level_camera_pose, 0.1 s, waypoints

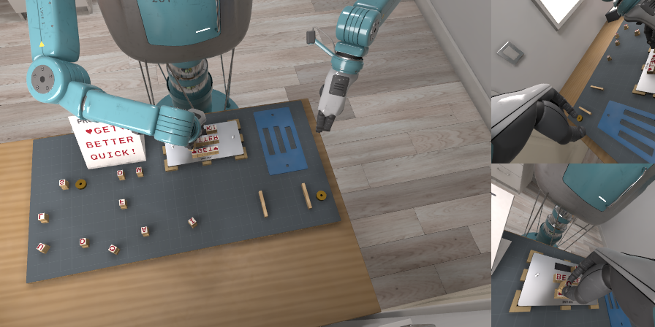R -96 791 435, -4 99 -12, 31 13 94, 2, tips 15 35 124, 16 60 125, 7 45 63. L 209 691 442, 0 100 0, 22 0 98, 11, tips 15 -28 125, 15 -65 126, 6 -43 74. Base. Camera 876, 4 90 43, 100 -5 0
R476698359496599488531513594002t500500500i500500500m500500500 L552673361500600500522500598011t500500500i500500500m500500500 B500500500

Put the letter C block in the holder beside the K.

R481699372501599486487514598000t501513496i501488496 L552673361500600500523500597011
